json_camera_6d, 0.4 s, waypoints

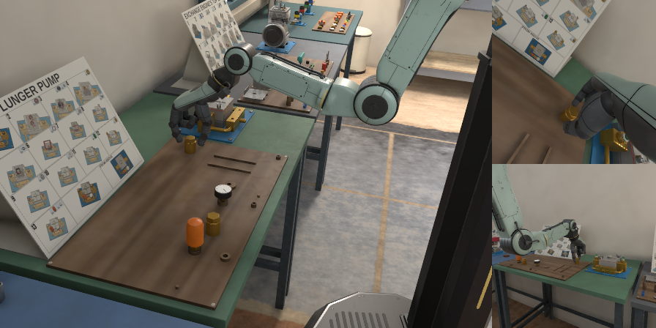R -149 -69 1378, -6 88 48, -97 -17 20, 24, tips 19 26 148, 20 87 150, 8 52 89, -13 49 80. Base. Camera 1458, 6 -88 -48
{"arm": {"position": [-0.149, -0.069, 1.378], "rotation": [-0.255, 0.449, -0.856, -0.965, -0.172, 0.198], "gripper": 0.024, "thumb": [0.019, 0.026, 0.148], "index": [0.020, 0.087, 0.150], "middle": [0.008, 0.052, 0.089], "ring": [-0.013, 0.049, 0.080]}, "base": [0.000, 0.000, 0.000]}

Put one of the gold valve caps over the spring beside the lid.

{"arm": {"position": [-0.149, -0.065, 1.380], "rotation": [-0.255, 0.449, -0.856, -0.965, -0.171, 0.198], "gripper": 0.024, "thumb": [0.019, 0.028, 0.148], "index": [0.020, 0.085, 0.150], "middle": [0.008, 0.052, 0.090], "ring": [-0.013, 0.049, 0.080]}, "base": [0.000, 0.000, 0.000]}
